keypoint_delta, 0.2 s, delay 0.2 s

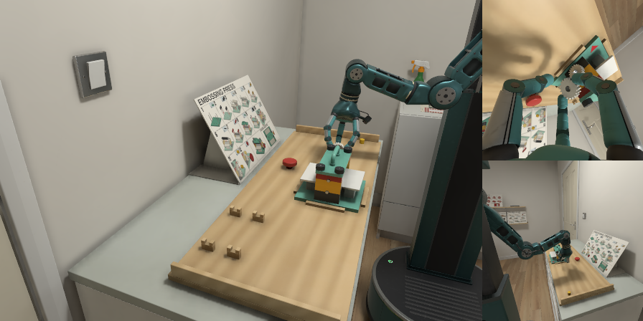R 315 428 1041, -25 81 -52, -15 -57 -81, 37, tips 0 -26 153, 23 13 155, -25 14 155. Base. Camera 528, 0 42 91, 100 1 0

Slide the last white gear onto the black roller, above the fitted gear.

R517516506492470449486473487t500500500i495498498m504498499 B500500500
